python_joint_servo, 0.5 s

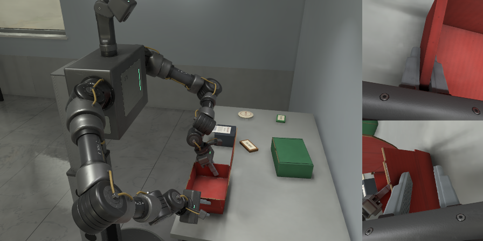R joints 59 60 -111 116 7 -16 -55, 460 -211 106, 51 63 -59, -1 -68 -73, 31. L joints 62 18 -104 106 -72 -60 -6, 461 117 34, 49 0 -87, 0 -100 0, 9. Torso joints 841. Base. Camera 566 -1096 935, -19 87 -46, 98 21 -2
right.servo_j([1.022, 1.047, -1.931, 2.028, 0.116, -0.279, -0.960])
right.gripper.move(0.031)
left.servo_j([1.086, 0.319, -1.811, 1.850, -1.249, -1.054, -0.107])
left.gripper.move(0.009)
torso.move(0.841)
base.move(0.000, 0.000, 0.000)

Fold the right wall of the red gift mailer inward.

right.servo_j([1.009, 0.939, -1.894, 2.069, 0.108, -0.417, -0.933])
right.gripper.move(0.047)
left.servo_j([1.081, 0.319, -1.820, 1.847, -1.235, -1.081, -0.114])
left.gripper.move(0.000)
